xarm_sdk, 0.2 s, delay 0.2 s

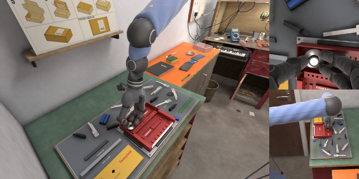R 775 -61 58, 9 19 -98, -43 -88 -21, 21, tips 0 -22 176, 15 22 178, -15 21 178. Camera 629 293 524, 25 -75 -60, -96 -29 -4
arm.set_servo_cartesian([775.3, -61.3, 57.9, -167.7, 0.2, -26.0])
arm.set_gripper_position(119)
arm.move_thumb(0.0, -22.5, 176.0)
arm.move_index(15.2, 21.6, 177.8)
arm.move_middle(-15.2, 21.2, 177.9)

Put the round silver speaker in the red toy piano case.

arm.set_servo_cartesian([775.7, -61.4, 60.7, -167.7, 0.2, -26.0])
arm.set_gripper_position(155)
arm.move_thumb(0.0, -26.1, 176.9)
arm.move_index(15.2, 23.9, 178.2)
arm.move_middle(-15.2, 23.6, 177.6)
